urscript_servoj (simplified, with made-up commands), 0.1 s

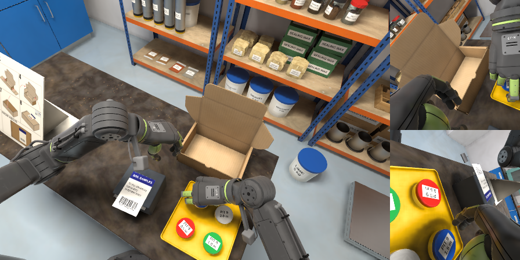R joints 38 40 -48 104 85 -72 -81, 417 -95 40, 30 16 -94, -47 88 1, 75, tips 15 2 124, 23 92 125, 6 92 125, -10 40 67, -21 39 60. L joints 42 19 -39 122 37 -100 24, 436 42 164, 0 0 -100, -83 56 0, 32, tips 15 -24 125, 24 -70 125, 7 -71 125, -10 -40 67, -21 -40 60. Torso joints 422. Base. Camera 182 -128 702, 55 20 -81, 43 -90 7
right: servoj([0.6628, 0.6939, -0.8447, 1.8123, 1.4814, -1.2572, -1.4100])
right: rq_move(55)
right: set_thumb([0.015, 0.002, 0.124])
right: set_index([0.023, 0.092, 0.125])
right: set_middle([0.006, 0.092, 0.125])
right: set_ring([-0.010, 0.040, 0.067])
right: set_little([-0.021, 0.039, 0.060])
left: servoj([0.7412, 0.3364, -0.6739, 2.1225, 0.6468, -1.7499, 0.4245])
left: rq_move(171)
left: set_thumb([0.015, -0.024, 0.125])
left: set_index([0.024, -0.070, 0.125])
left: set_middle([0.007, -0.071, 0.125])
left: set_ring([-0.010, -0.040, 0.067])
left: set_little([-0.021, -0.040, 0.060])
set_torso([0.422])
set_base([0.000, 0.000, 0.0000])

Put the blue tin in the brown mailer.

right: servoj([0.6413, 0.6845, -0.8541, 1.7858, 1.4676, -1.2354, -1.4409])
right: set_thumb([0.015, 0.001, 0.124])
right: set_ring([-0.010, 0.040, 0.066])
right: set_little([-0.021, 0.039, 0.059])
left: set_thumb([0.014, -0.023, 0.125])
left: set_index([0.024, -0.070, 0.126])
set_base([0.000, 0.000, -0.0002])
